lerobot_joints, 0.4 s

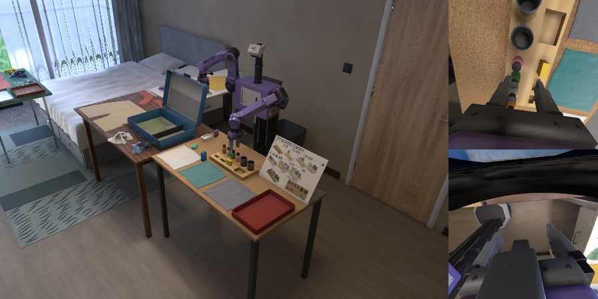R joints 167 -18 -74 136 40 -69 -66, 179 -485 1111, 0 0 -100, 0 -100 0, 94. L joints 129 30 36 99 -38 -68 -34, 520 194 969, 1 0 -100, 99 -11 1, 49. Torso joints 779. Base. Camera 2105 1611 2207, -62 -59 -51, -69 72 1
{"right_j1.pos": 166.6, "right_j2.pos": -17.5, "right_j3.pos": -74.2, "right_j4.pos": 136.2, "right_j5.pos": 39.7, "right_j6.pos": -69.1, "right_j7.pos": -66.3, "right_grip.pos": 100, "left_j1.pos": 129.1, "left_j2.pos": 29.8, "left_j3.pos": 35.8, "left_j4.pos": 99.1, "left_j5.pos": -38.2, "left_j6.pos": -67.9, "left_j7.pos": -34.3, "left_grip.pos": 52, "t1.pos": 779.0, "forward.pos": 0.0, "left.pos": 0.0, "turn_left.pos": 0.0}

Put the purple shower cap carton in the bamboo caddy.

{"right_j1.pos": 166.6, "right_j2.pos": -17.5, "right_j3.pos": -74.3, "right_j4.pos": 136.2, "right_j5.pos": 39.7, "right_j6.pos": -69.0, "right_j7.pos": -66.4, "right_grip.pos": 100, "left_j1.pos": 130.8, "left_j2.pos": 30.4, "left_j3.pos": 35.3, "left_j4.pos": 101.6, "left_j5.pos": -38.2, "left_j6.pos": -67.9, "left_j7.pos": -33.2, "left_grip.pos": 52, "t1.pos": 779.0, "forward.pos": 0.1, "left.pos": 0.0, "turn_left.pos": 0.0}
